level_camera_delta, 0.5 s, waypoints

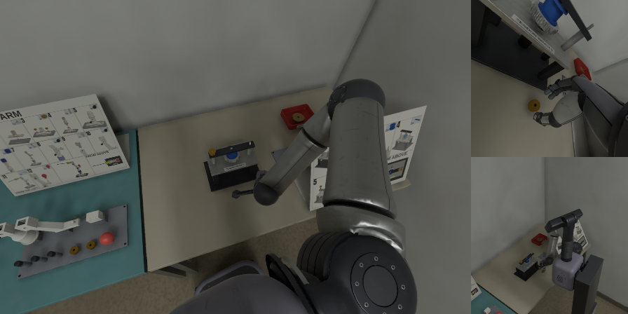R 86 695 315, 0 100 0, 17 0 98, 38, tips 12 14 104, 20 64 105, 5 64 105, -8 34 55. Base. Head -24 57. Camera 742, 0 84 54, 100 0 0

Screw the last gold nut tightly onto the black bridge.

R499534503500500500499t500500500i500501500m500500500r500500499 B500500500 E500499
